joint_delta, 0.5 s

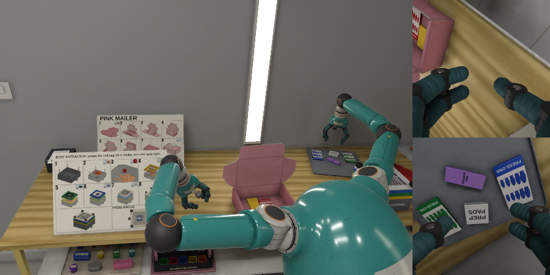R joints 101 95 -65 62 93 -92 -36, 542 -605 128, 8 -9 -99, 87 48 2, 61, tips 0 -39 146, 12 39 147, -12 38 147. L joints 124 113 -87 121 130 -70 -56, 412 285 150, 5 -50 -87, -8 86 -50, 26, tips 0 22 145, 12 -21 146, -12 -21 146. Torso joints 345. Base. Camera -423 767 944, 75 -45 -48, -50 -86 3

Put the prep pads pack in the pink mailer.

R497438497356476521411501t500500500i500500500m500500500 Lt500500500i500501499m500500500
